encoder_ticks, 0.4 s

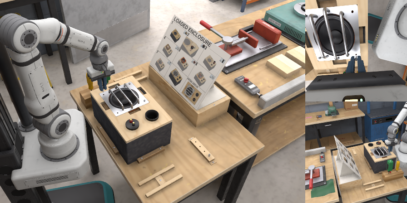R joints -42 -8 138 0 50 111, 276 192 217, 0 0 -100, -94 -35 0, 8. Torso joints 478. Base. Camera 249 -859 1143, 17 69 -70, 98 -22 2
1574,1957,3620,2048,2616,3315,8,478,0,0,2048

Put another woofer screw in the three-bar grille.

1569,1969,3629,2046,2595,3320,0,478,0,0,2048
